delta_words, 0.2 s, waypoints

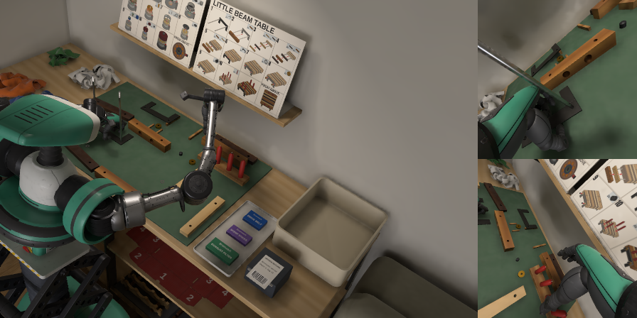R 34 1143 1449, 0 100 0, 2 0 100, 96, tips 15 -12 123, 21 106 124, 4 106 125, -13 107 122, -28 104 102. L -345 1388 1592, 0 100 0, -59 0 -81, 26, tips 16 -18 106, 16 -75 107, 6 -43 74, -10 -40 66, -22 -39 59. Base. Camera 2232, 9 67 74, 99 -14 0

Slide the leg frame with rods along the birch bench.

R right 0t500500500i500500500m500500500r500500500l500500500 L left 2 up 1 away 2 tipaway 0 open 1t500500500i500501500m500500500r500500499l501500500 B500500500
